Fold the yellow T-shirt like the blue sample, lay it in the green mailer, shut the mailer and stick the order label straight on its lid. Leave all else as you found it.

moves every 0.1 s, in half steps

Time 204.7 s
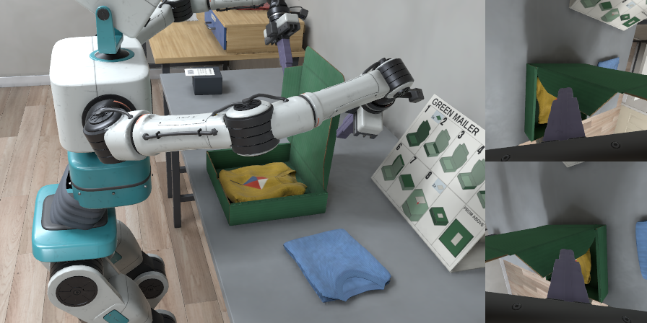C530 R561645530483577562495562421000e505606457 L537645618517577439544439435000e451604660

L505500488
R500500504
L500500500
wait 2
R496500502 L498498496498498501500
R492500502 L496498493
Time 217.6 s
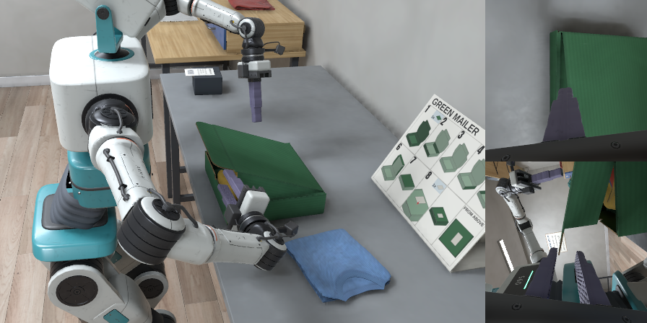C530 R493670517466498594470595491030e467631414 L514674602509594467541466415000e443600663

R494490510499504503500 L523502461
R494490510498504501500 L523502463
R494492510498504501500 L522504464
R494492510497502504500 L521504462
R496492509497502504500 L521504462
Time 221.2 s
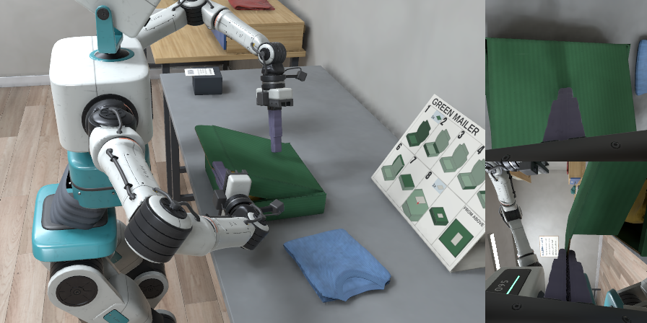C530 R487670531470499595488599497002e469631415 L527682573509594467541467415000e465601643

R497508499505500479500 L500502500
R500508500505500479500
R500508500505500479500
R500508500505502479500
R500508500505502479500 L500502500
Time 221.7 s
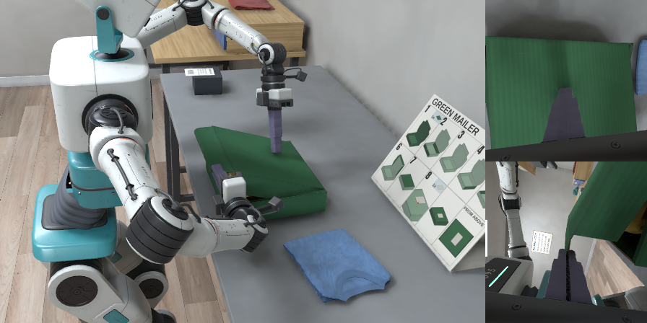C530 R487672531470500595506600502002e470631415 L527682573509594467541467415000e465601643

R500508500504500478505
R500508500504500478500
R500508500505500479500
R500508500507500478500
R500512500507500471500 L500502500
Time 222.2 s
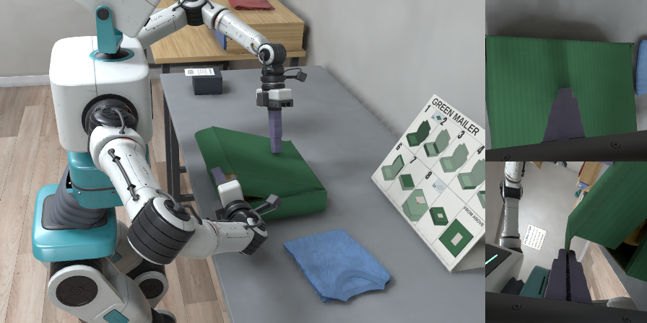C530 R487674531470501596525597507002e470632416 L527683573509594467541467415000e465601643

R502514499509500466500
R503516501508500464500 L500502500
R503516501510500463500
R503514501510500463500 L500502500
R505512502510500463500 L500502500
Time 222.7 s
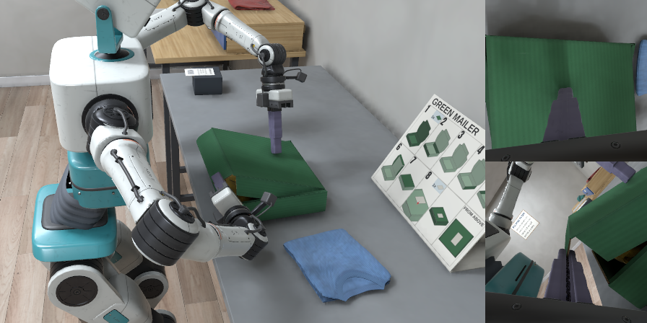C530 R488678531471502596555582515002e472633416 L527683573509594467541467415000e466601642

R505514502510500463500
R505514502509500466500 L500502500
R503508501505500479500 L500502500
hold
R500500500
hold
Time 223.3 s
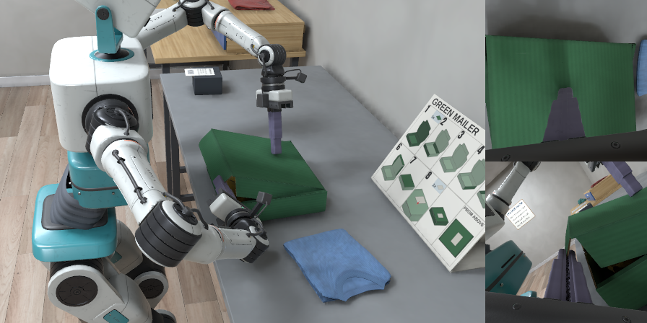C530 R489681531471503596569570519002e473635417 L527683573509594467541467415000e466602642

R500500500502500495500
R504506503504500482500 L500504500
R508510503507498471500 L499506503498500501500
R508512503509498466500 L499508503
R508510503509500466500e510502506 L500506500
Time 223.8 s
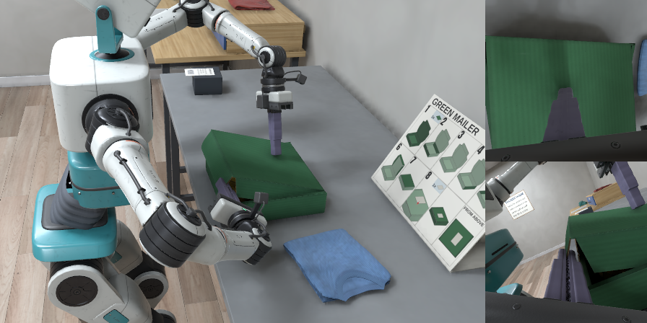C530 R490683532472503596582553522002e474636418 L527685573509594466542466416000e466603643

R508510503509500466500e510500506 L500504500
R508508503509500466500 L500506500
R508508503510500468500
R508506503508498469500 L500504500
R508504503509500470500
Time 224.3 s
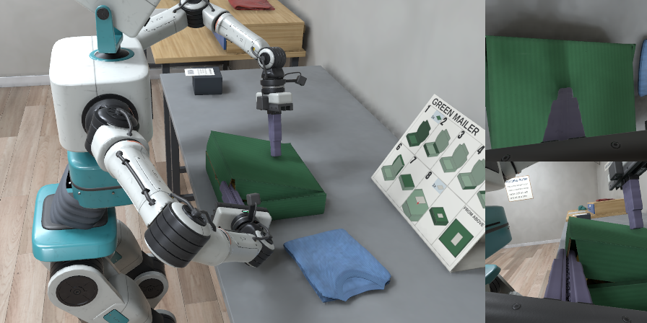C530 R493685533473504596593525526002e476637419 L527685573509594466542466416000e466603643

R505506502508500473500
R503502501505500484500
R500500500
R500498500501498497500 L500502500
hold
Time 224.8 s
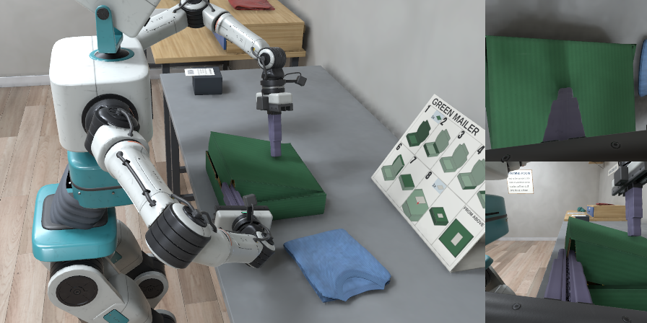C530 R493686533473504596595515526002e476637419 L527686573509594466542466416000e466603643

hold
R500502500502500495500 L500502500
R500506500503498492500 L500504500502500499500
R500506500503498492500
R500506500504498491500 L502504499
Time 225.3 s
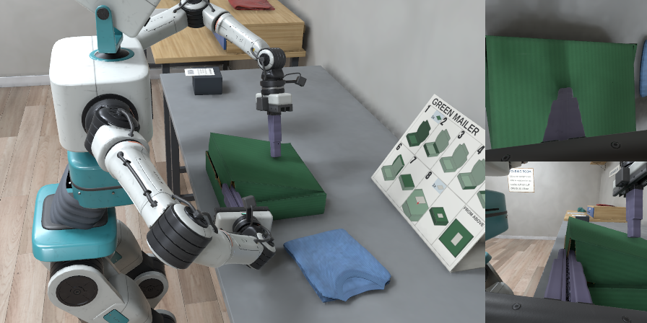C530 R494687533473504596596512526002e477638420 L527686573509594467541467415000e466603643

R498506501504498491500 L502504499
R500504500504498491500 L502504499
R500502500
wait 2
R498500501503498496500
R498502501502498495500 L502502499
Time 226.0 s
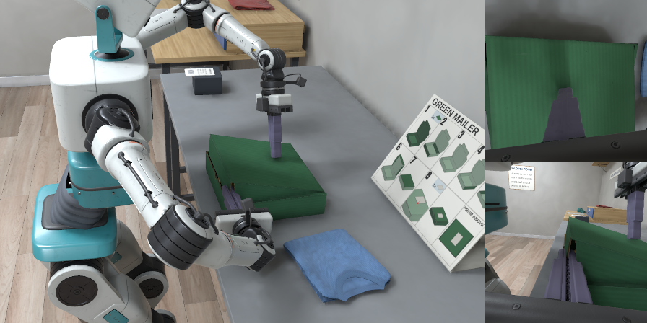C530 R494688533473504596596507526002e477639420 L527687573509594467541467415000e466603643

R498504501503498494500
R498504501503498494500 L499504498501500497500
R498502501503498494500
R498502501 L499502498
R498504501503498494500
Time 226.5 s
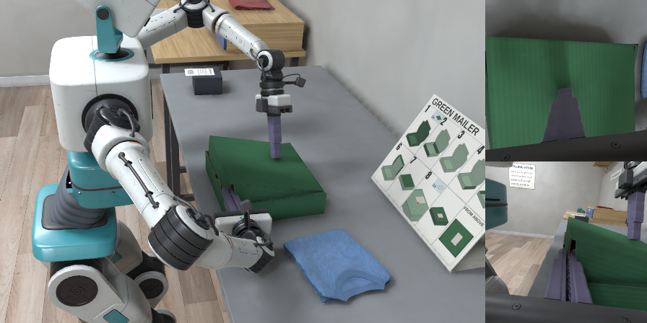C530 R494689533474504596596505526002e477639420 L527687573510594468541467415000e466603643

R498504501
R500502500 L502502499
R500500500503498496500
L500502500
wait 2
R498498501503498496510
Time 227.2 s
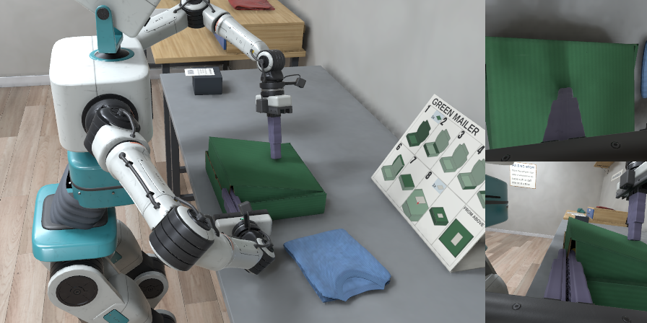C530 R494690533473504596596503526002e478640421 L527687573510594468541467415000e466603642

R498498501503498496506
hold
hold
hold
R500500500
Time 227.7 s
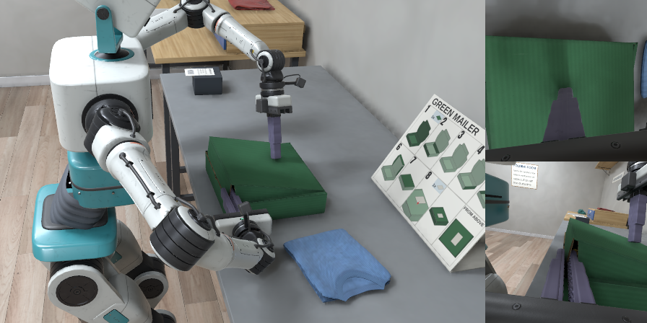C530 R493690533473503596596501527007e478640421 L527687573510594467541466415000e466603643

hold
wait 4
R501500493
R503498485
R504498482
R505500484
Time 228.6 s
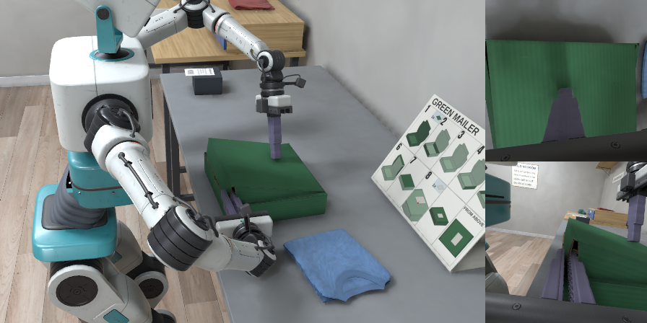C530 R494690530473503596596501527007e477639420 L527687573510594468541466415000e466603643

R505500484
R505500484
R504500482
R504500482
R505500484
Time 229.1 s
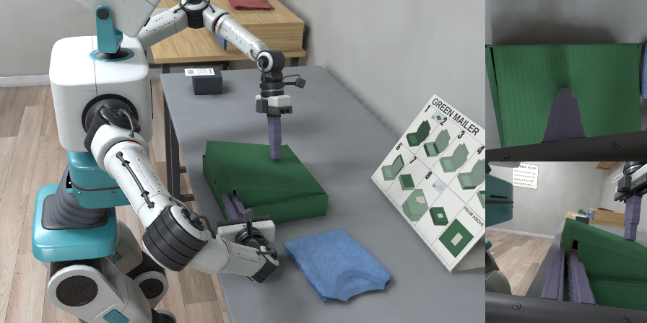C530 R495690526473503596596501527007e475638419 L527687573510594468541467415000e466603643

R505500484
R505500484
R505498484
R504498486 L500502500
R503496489 L500504500498500501500
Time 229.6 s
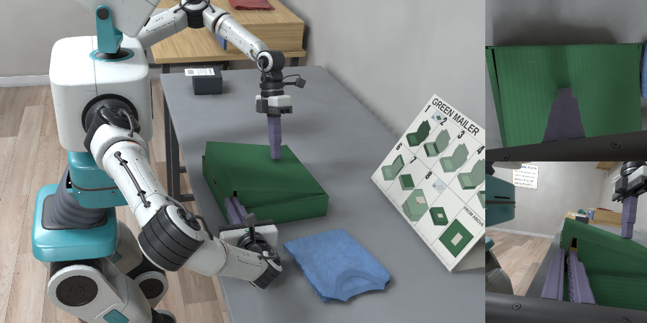C530 R496689521473503596596501527007e474638418 L527687573510594468541466415000e466603643

R503492489 L500504500
R503492489 L501504502
R502492487 L499508503
R502492487 L499510503
R502490487 L500512504
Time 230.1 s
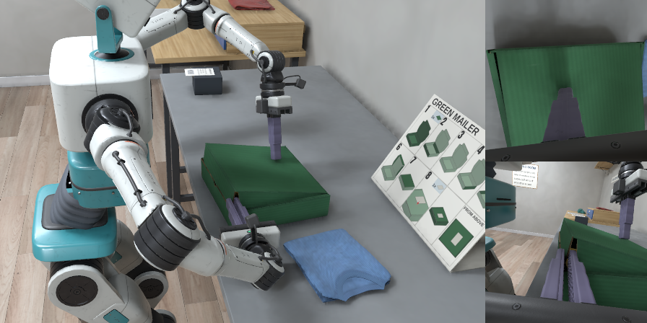C530 R497688519473504596596501527007e472636417 L527688573509594466541465416000e466604643

R502490487 L501514506
hold
R499496494
hold
hold
R497498495503496501500
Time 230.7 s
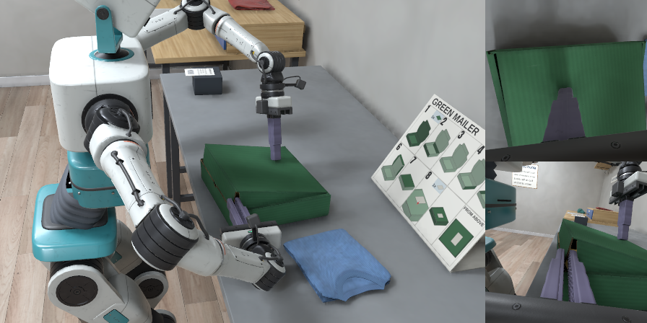C530 R498687518473504596596501527007e472636417 L527688572509593465541465416000e466604643

R497500495503494501500
R497502495502494499500
R496502497502494499500
R496502497502494499500
R498502496500494500500
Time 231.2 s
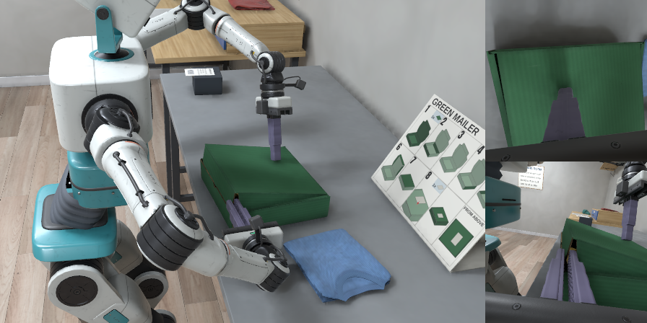C530 R497688517469504595595501531007e474637418 L527688572509593465541465416000e466604643

R498502496501494502500
R499500498503494501500e516502510
R499500498
hold
R499500498500498500500
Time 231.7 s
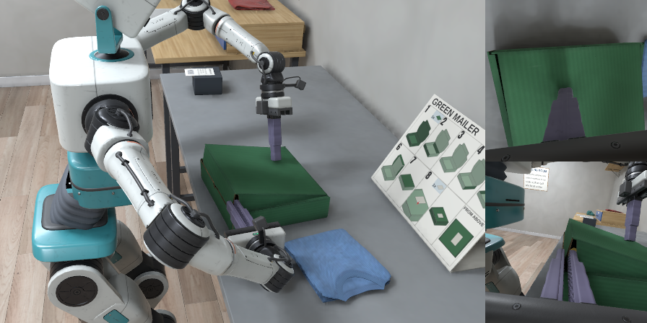C530 R497689517466503594594501534007e476637419 L527688572509593466541465416000e466605643

hold
hold
R499502498
R499504498
R499506498
hold
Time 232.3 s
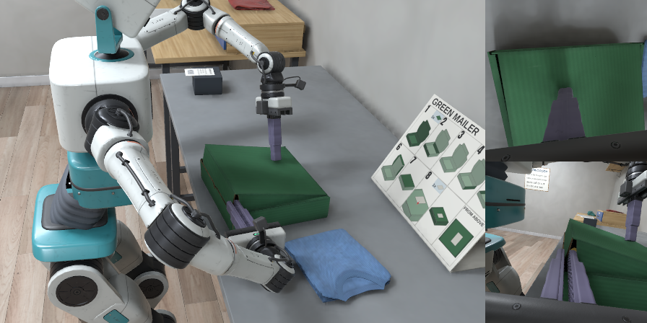C530 R497689517465503594594501535007e476637419 L527688572509593466541465416000e466605643

R499506498 L499508507e501514506
Le501534515
Le502546517
Le501548515
Le502552512
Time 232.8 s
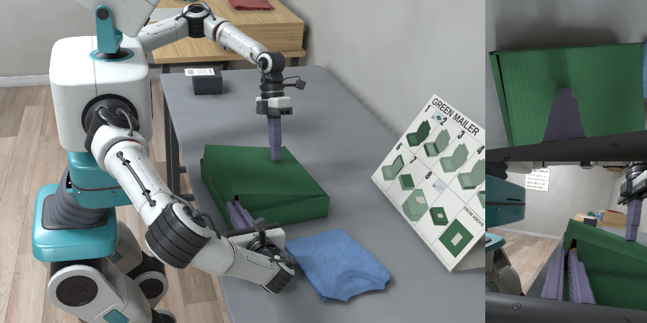C530 R497689517465503594594501535007e476638419 L527688573510594466541465416000e467613646

L498502501504500503500e503538505
L491488487509506504500e515506481
L484470470514512506500e523480461
L482458462517514507500
L480462458515512508500
